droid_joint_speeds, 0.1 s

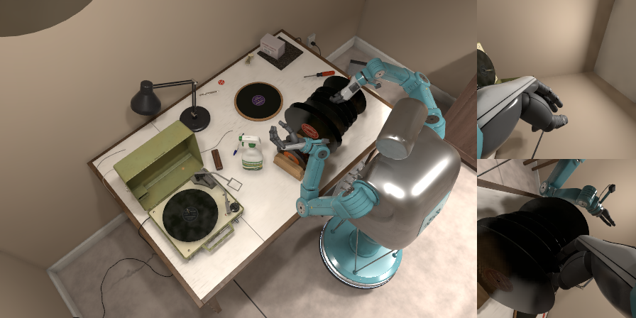R joints 79 50 -41 120 90 -72 -51, 513 -140 259, 60 12 -79, -20 98 0, 12, tips 15 33 124, 21 61 126, 5 60 125. L joints 40 10 -26 137 107 72 -30, 495 264 444, 76 2 65, -4 -100 8, 18, tips 15 -31 124, 21 -63 125, 4 -63 125. Torso joints 199. Base. Camera -33 871 1609, 39 -30 -87, -67 -74 -5

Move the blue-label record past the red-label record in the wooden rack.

[0.00, 0.00, 0.00, 0.00, 0.00, 0.00, 0.00, 0.92, 0.000, 0.027, 0.000, 0.000, -0.031, 0.000, 0.004, -0.022, 0.000, 0.00, 0.00, 0.00, 0.00, 0.00, 0.00, 0.00, 0.81, 0.000, 0.000, 0.000, 0.000, 0.000, 0.000, 0.000, 0.000, 0.000, 0.000, 0.000, 0.000, 0.00]
